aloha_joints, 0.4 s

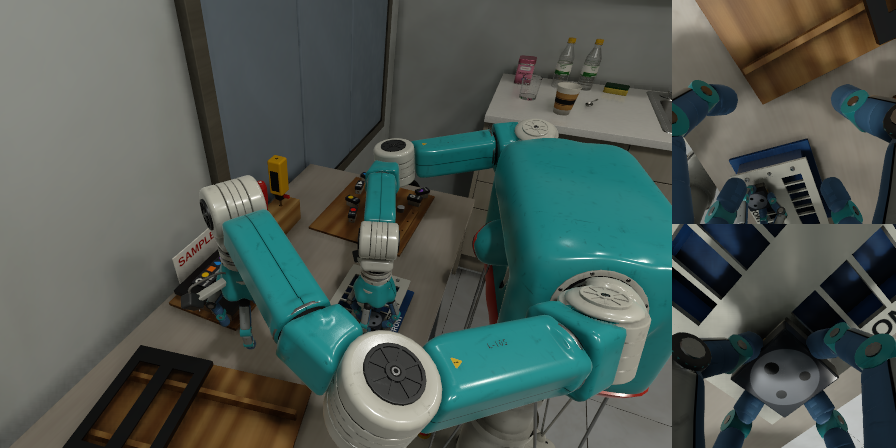R joints 87 8 -74 88 -98 90 109, 350 83 74, 1 -2 -100, -98 21 -1, 39, tips 0 -26 123, 27 0 123, 0 27 123, -27 0 123. L joints 89 59 -63 84 -81 103 61, 518 275 246, 0 0 -100, 96 26 0, 76, tips 0 45 123, 44 0 123, 0 -45 123, -44 0 123. Torso joints 401. Base. Camera 291 684 757, 18 -79 -59, -98 -22 0
[1.562, 1.037, -1.107, 1.472, -1.420, 1.790, 1.063, 0.60, 0.000, 0.045, 0.123, 0.044, 0.000, 0.123, 0.000, -0.045, 0.123, -0.044, 0.000, 0.123, 1.524, 0.135, -1.294, 1.537, -1.709, 1.576, 1.896, 0.31, 0.000, -0.026, 0.123, 0.027, 0.000, 0.123, 0.000, 0.027, 0.123, -0.027, 0.000, 0.123, 0.401, 0.000, 0.000, 0.000]

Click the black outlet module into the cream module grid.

[1.562, 1.036, -1.107, 1.472, -1.420, 1.790, 1.063, 0.61, 0.000, 0.044, 0.123, 0.044, 0.000, 0.123, 0.000, -0.045, 0.123, -0.045, 0.000, 0.123, 1.522, 0.136, -1.297, 1.538, -1.712, 1.573, 1.896, 0.37, 0.000, -0.030, 0.124, 0.031, 0.000, 0.124, 0.000, 0.031, 0.123, -0.031, 0.000, 0.123, 0.401, 0.000, 0.000, 0.000]
